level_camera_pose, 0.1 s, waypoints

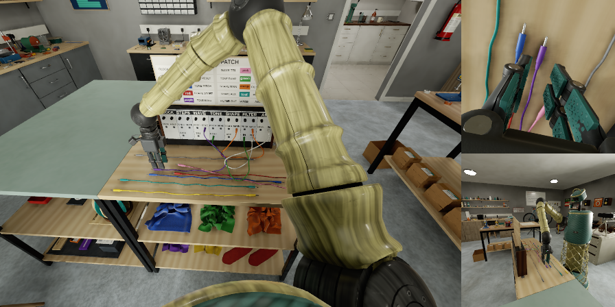R -308 571 614, 0 100 1, 7 -1 100, 28. Base. Head -37 40. Camera 622, 0 65 76, 100 0 0
R423643404500600501507499600028 B500500500 E500500

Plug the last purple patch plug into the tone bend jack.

hold
